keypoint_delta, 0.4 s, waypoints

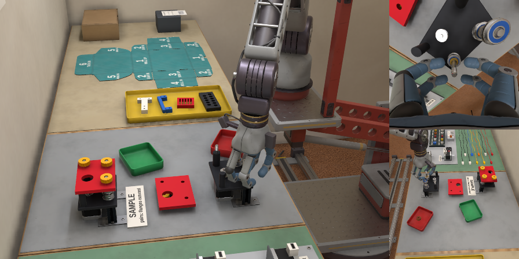R 127 633 882, 0 100 1, 62 -1 79, 31, tips 18 -23 131, 18 25 130, -18 20 130, -18 -20 130. Camera 1502, 0 50 87, 100 0 0

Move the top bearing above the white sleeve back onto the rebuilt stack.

R500496500503500503497500496t500501500i500497500m500501500r500499500
